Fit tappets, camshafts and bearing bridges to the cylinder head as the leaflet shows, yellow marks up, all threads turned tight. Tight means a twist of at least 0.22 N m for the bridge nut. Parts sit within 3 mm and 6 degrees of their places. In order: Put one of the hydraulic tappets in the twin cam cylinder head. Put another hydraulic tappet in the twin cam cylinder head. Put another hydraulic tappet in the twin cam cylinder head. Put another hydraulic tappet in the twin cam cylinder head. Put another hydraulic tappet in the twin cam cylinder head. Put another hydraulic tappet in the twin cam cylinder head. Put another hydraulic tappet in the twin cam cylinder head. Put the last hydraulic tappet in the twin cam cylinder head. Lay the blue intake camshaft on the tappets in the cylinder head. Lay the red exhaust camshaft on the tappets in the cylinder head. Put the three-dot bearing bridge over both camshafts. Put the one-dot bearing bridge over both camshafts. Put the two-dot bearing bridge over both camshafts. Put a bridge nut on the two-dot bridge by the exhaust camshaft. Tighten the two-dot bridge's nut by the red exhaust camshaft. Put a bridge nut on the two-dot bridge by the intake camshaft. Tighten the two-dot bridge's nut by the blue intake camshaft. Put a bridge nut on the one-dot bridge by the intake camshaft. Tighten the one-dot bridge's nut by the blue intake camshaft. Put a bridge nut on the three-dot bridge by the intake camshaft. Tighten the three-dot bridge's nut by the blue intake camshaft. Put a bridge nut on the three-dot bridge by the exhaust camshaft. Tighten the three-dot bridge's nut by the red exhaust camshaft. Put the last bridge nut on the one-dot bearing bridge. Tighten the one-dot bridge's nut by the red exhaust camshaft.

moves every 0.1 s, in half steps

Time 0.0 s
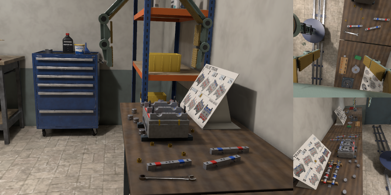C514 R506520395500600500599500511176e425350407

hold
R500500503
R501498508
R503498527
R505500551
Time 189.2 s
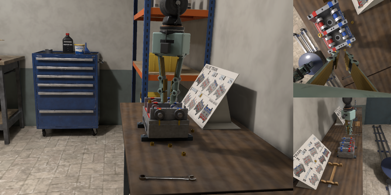C514 R526561498500600500591500459023e457381484

R512500479500426500500
R514502478498426499500
R514516478498426499500
R511534478500428500500
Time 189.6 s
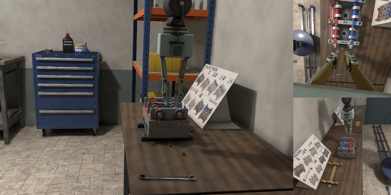C514 R528562494500600500600500506023e459383481

R510562483500438500500
R508584486498450499500
R505594489500464497500
R505592494500478497500
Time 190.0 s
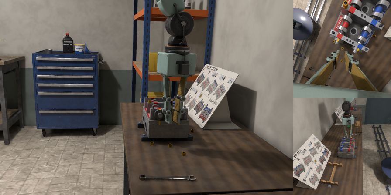C514 R530580490500600500589500545023e468393481

R502580497
R503570500500498497500
R500550500
R500532500
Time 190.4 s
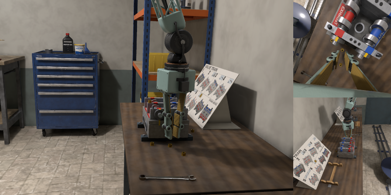C514 R530593490500600500588500547023e475404482

R498516499
hold
R500500500
hold
hold
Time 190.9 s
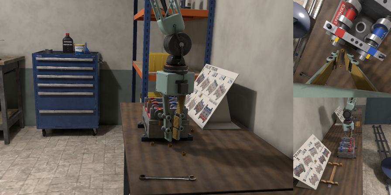C514 R530595490501600500588500547023e476405482

R500500500
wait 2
R500506500502502501511
R500514500502506501500
R498522499500508500500
R498526499500506500500
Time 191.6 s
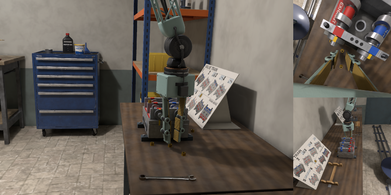C514 R530597490500600500590500544034e477408482

R498526499500504500500
R500524500
R499516502
R500510500
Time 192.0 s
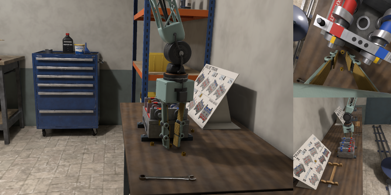C514 R530602490500600500591500542034e479411482

hold
R500502500
R500500500500500500466
R500500500
hold
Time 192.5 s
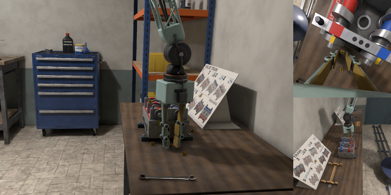C514 R530603490500600500591500542032e480412482

hold
hold
hold
hold
hold
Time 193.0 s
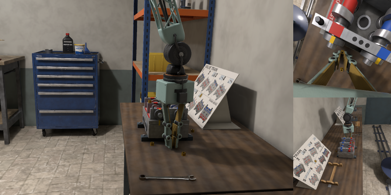C514 R530603490500600500591500542012e480412482

R500492500
R500480500
R500452500
R500428500
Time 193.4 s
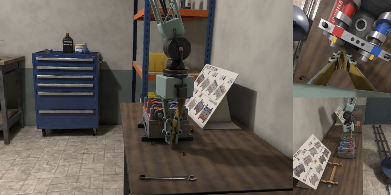C514 R530598490501600500591499542012e477408482

R500408500
R500402500
R502400504500496503500
R502400511500490503500
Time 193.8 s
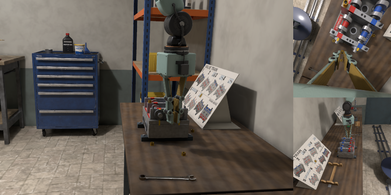C514 R530575490501600501590499544012e468393480

R507406527499476502500
R514412545498462503500
R522434565498446503500
R527458579499432502500
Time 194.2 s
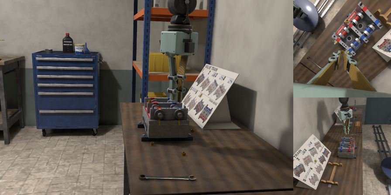C514 R533559501500600499572501570012e459384484

R529482586500426500500
R529494586503424500500
R529502586503426500500
R526504583503428500500
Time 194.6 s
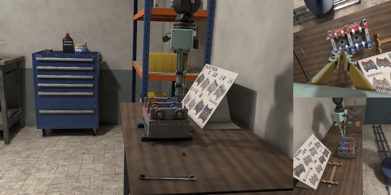C514 R539557519499600499524501597012e460388495

R523504574504436498500
R521504562504446498500
R514514545504462498500
R509524529503476500500
